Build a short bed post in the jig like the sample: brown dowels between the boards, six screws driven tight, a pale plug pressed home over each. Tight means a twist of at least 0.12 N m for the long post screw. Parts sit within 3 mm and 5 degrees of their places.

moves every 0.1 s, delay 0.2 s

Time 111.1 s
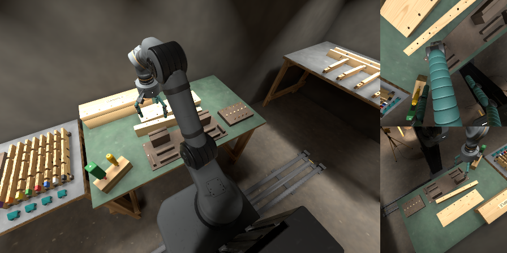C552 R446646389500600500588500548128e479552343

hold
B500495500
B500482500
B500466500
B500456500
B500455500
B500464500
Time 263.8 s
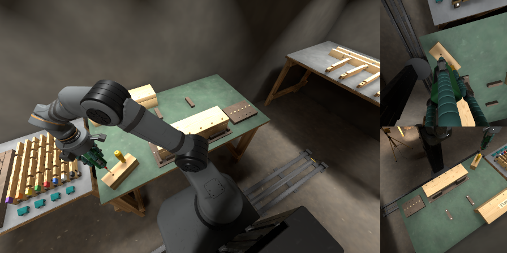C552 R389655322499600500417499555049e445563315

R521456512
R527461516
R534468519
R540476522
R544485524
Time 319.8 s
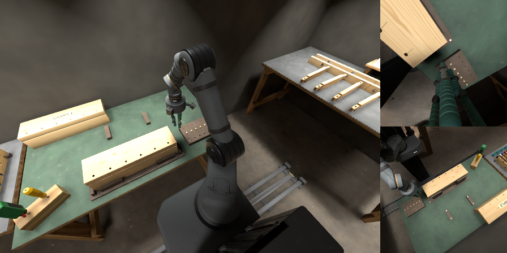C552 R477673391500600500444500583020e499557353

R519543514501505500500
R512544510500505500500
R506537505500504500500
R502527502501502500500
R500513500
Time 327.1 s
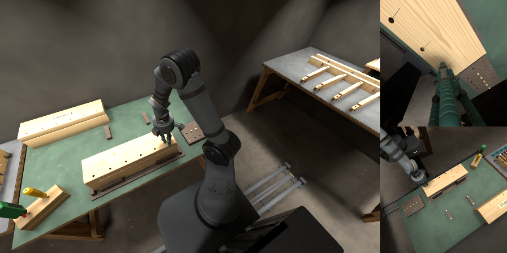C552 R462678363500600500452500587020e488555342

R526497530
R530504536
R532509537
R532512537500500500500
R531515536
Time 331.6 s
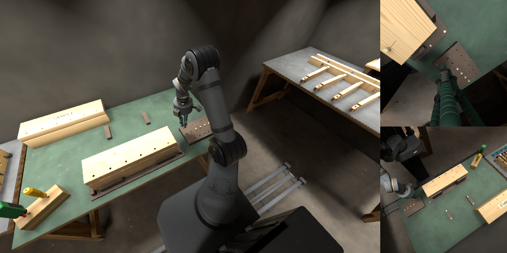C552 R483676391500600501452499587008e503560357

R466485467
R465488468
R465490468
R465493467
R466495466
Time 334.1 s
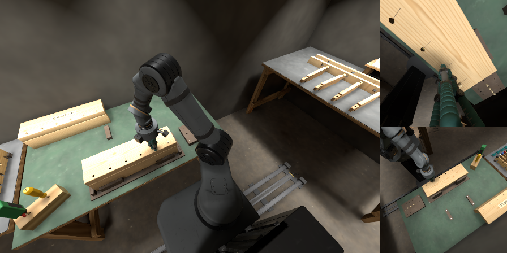C552 R444679354499600500452499587008e474557337

R500500500500500499512
R500499500
hold
hold
hold
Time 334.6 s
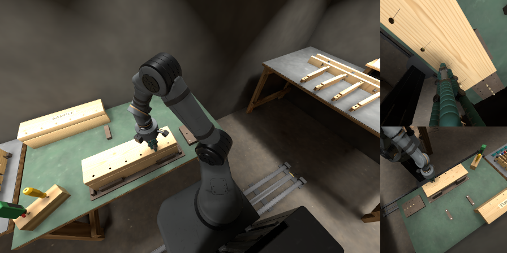C552 R445678353500600500451500587018e475557336

hold
R500491500
R501482502
R510479509
R520481518
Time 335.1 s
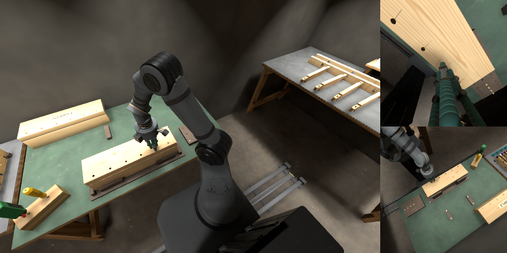C552 R445676353500600500452500587020e476556336

R530489527
R536497534
R539502536
R539505535
R539508535500500500500
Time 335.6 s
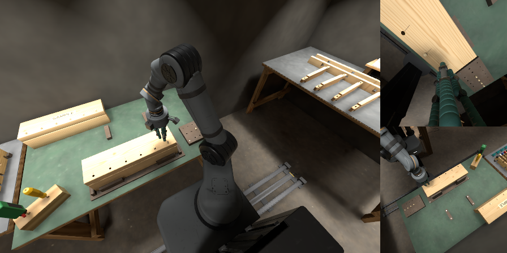C552 R459669366500600500451500587020e488552339

R538510535
R538513535
R538515534
R537517534
R536519533
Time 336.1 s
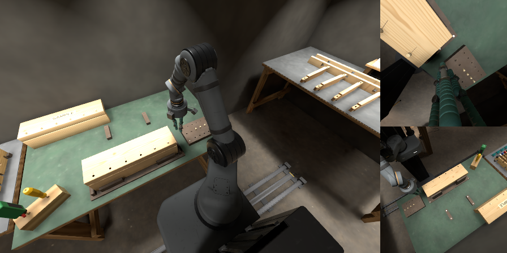C552 R480675386500600500451500587020e500556351

R535523532
R533527531
R528532527
R523536521
R514533513
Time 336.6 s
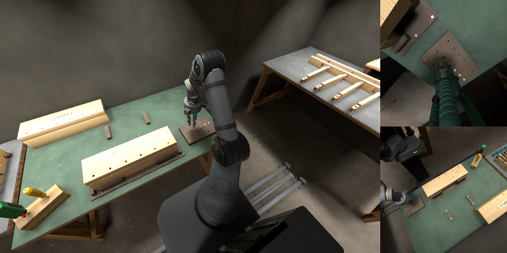C552 R499687403500600499451500587020e510567366

R505526505501500500500
R500513501
R499504500
hold
hold
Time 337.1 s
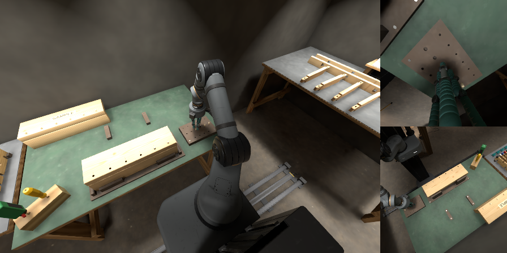C552 R505701408500600500451500587020e513579375

hold
hold
R499500500
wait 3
R499501500
R498504499
R499508499
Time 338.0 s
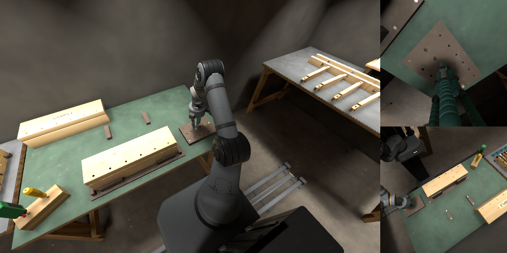C552 R504701408500600500451500587020e513579375

R500509499
R500507500
R500504500
hold
hold
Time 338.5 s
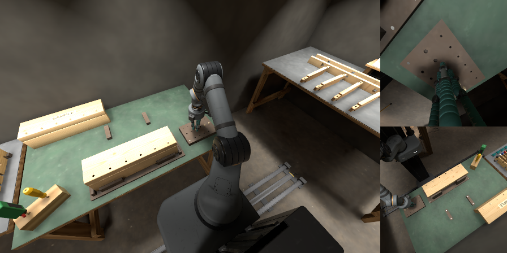C552 R504704408500600500451500587020e512581376

R500500500500500500480
hold
hold
hold
hold
hold
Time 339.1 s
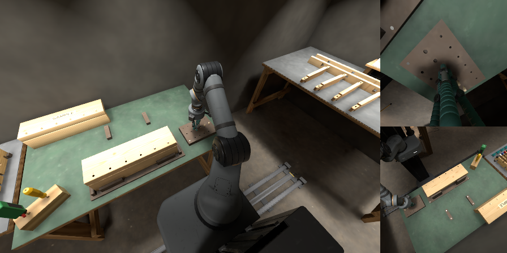C552 R504705408500600500451500587009e512582376

hold
hold
hold
hold
R500489500
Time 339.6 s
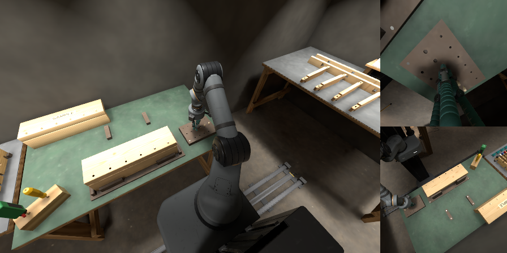C552 R504705408500600500451500587008e512582376

R499478500
R496469496
R491465492
R483464486
R475466479
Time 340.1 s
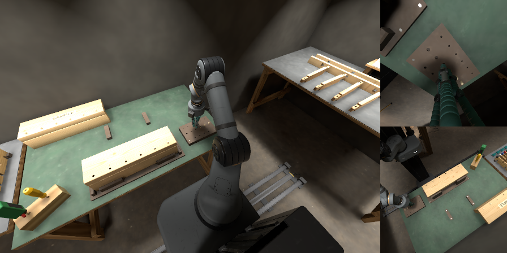C552 R502694407500600501451499587008e512575372

R469470474e487478474
R466475472
R466479470
R464482470
R462485470
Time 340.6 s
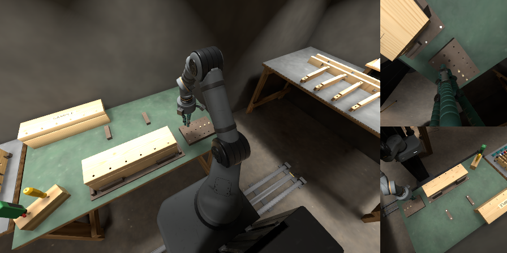C552 R487677394500600501451499587008e506562359

R462487469
R462488469
R462490469
R461491468
R461492468
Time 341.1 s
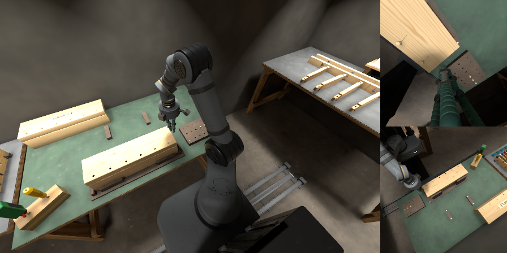C552 R467669377500600501452499587008e496554347

R462494468
R461495468500500500500
R461496468
R461498468
R462500469
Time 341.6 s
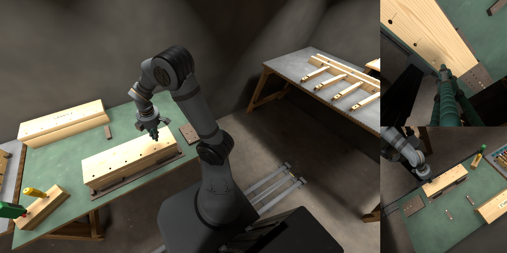C552 R445666359500600501452500587008e483552336

R464502470
R473507478
R485511488
R494508496
hold
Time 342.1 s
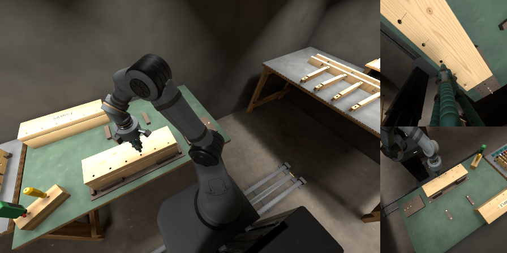C552 R428668344501600500452500587008e469554329

hold
hold
hold
R501511500
R501521500
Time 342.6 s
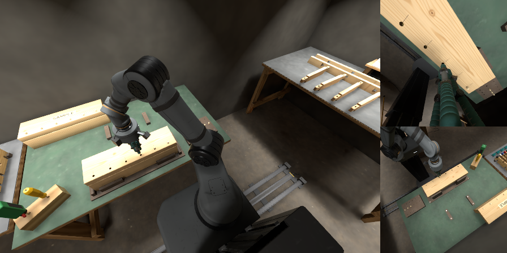C552 R427669344500600500452500588008e468555329

R501520500
R500512500
R500510499
R501512500
R501514500
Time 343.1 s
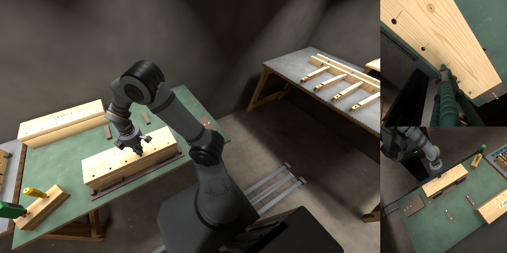C552 R427677343500600500452500588008e464559330

R501515501
hold
hold
R500504500
R500500500500500499512
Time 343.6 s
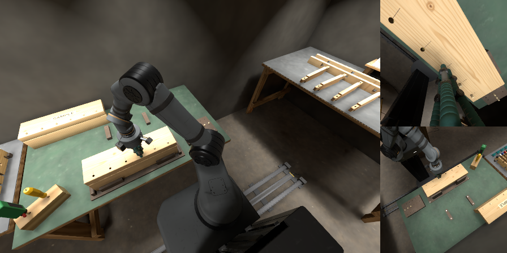C552 R426679344499600500451499587008e462560331

R500499500
hold
hold
hold
hold
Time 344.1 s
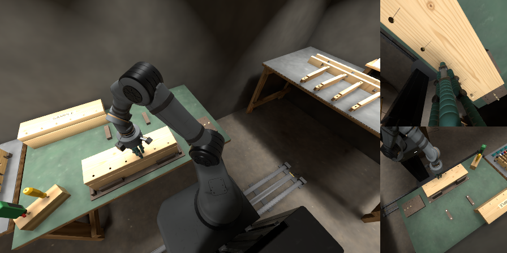C552 R427679343500600500451500587020e463560330

R500491500
R501481501
R508474507
R517474514
R529481523
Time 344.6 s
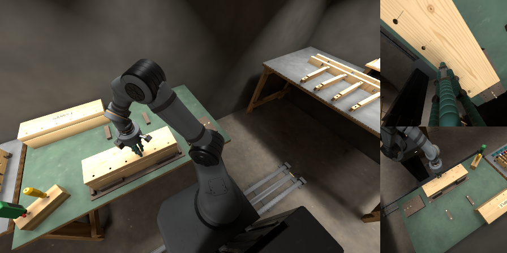C552 R428673344500600501451499587020e465558330

R539491530
R543498534
R542503534
R542507534
R542510533
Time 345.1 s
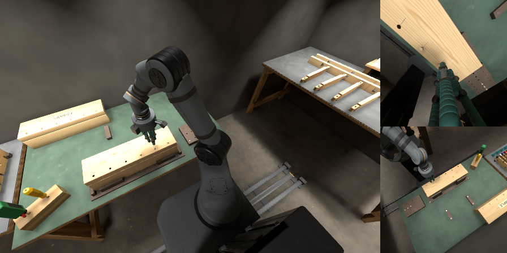C552 R446667359500600500451499587020e480552335

R542512533500500500500
R541513533
R540514533
R540514533
R541516533
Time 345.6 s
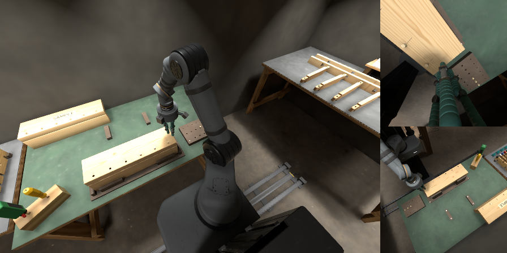C552 R469673377499600500451500587020e493554346

R541517533
R540518532
R539519532
R538521531
R538523531
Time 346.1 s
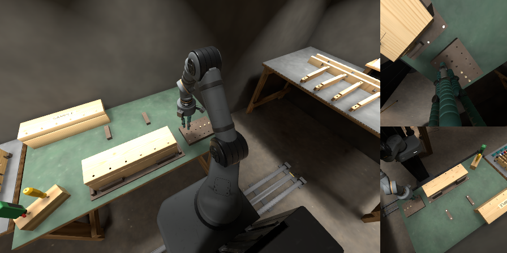C552 R491682395500600500451500587020e505562360

R537526530
R533528527
R522527518
R510523509
R502512503501500500500
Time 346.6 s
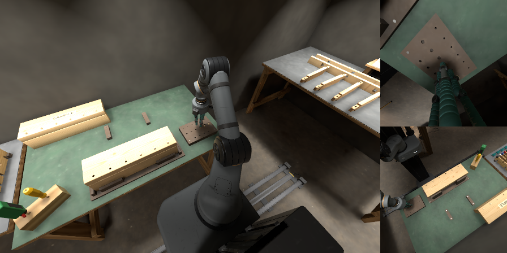C552 R511696411500600500451500587020e517576373

R500503500
R500500500
hold
hold
R498502499
R498504499
